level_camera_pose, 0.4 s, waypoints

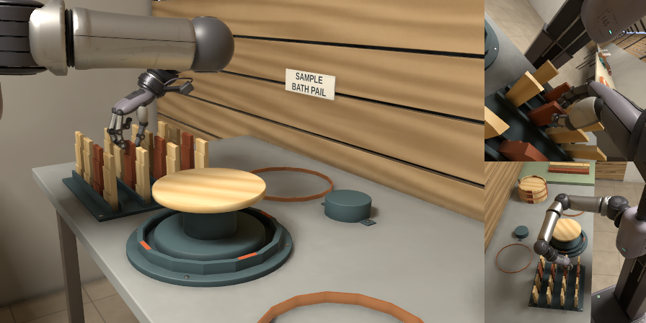R -237 269 1018, -6 100 -4, -84 -7 -54, 20, tips 13 23 105, 20 55 106, 6 55 105, -8 34 56. Base. Camera 380, 0 29 96, 100 0 0
R441567504494600496416493446020t500500500i500500500m500500500r500500500 B500500500

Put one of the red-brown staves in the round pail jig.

R441568505494600496416493446000t500510500i500488500m500489500
